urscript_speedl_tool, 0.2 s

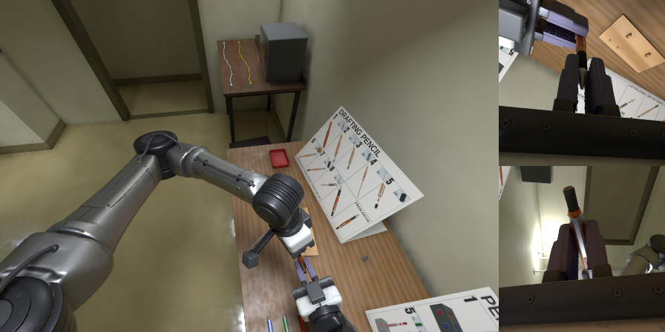R 137 576 136, -21 26 94, -92 26 -28, 13. L 106 494 159, 31 93 -18, -43 30 85, 11. Base. Camera 752, 0 78 63, 100 0 0

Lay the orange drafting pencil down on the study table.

speedl(in_tool([0.000, 0.000, 0.000, 0.00, 0.00, 0.00]), a=5) # right
rq_move(255) # right
speedl(in_tool([0.000, -0.001, -0.002, 0.02, 0.00, 2.00]), a=5) # left
rq_move(255) # left
set_base([0.000, 0.000, 0.00])
